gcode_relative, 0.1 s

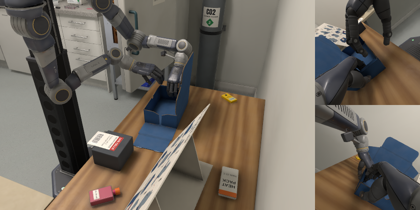R 388 171 906, 36 28 -89, 91 11 40, 51, tips 15 13 125, 21 80 126, 4 79 126, -12 81 122, -27 83 109. L 469 199 840, 0 0 -100, 1 100 0, 4, tips 15 -47 123, 20 -66 125, 4 -66 124, -13 -64 121, -28 -64 109. Base. Camera 841 -853 1507, -33 76 -56, 92 39 -1

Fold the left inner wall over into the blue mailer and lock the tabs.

T1 G91 G1 X0.0 Y0.0 Z0.0 A0.0 B0.0 C0.0 S52.1
T2 G91 G1 X-2.7 Y7.9 Z0.2 A0.0 B0.0 C0.0 S0.0
T2 M100 (index) 0.3 1.2 -0.2
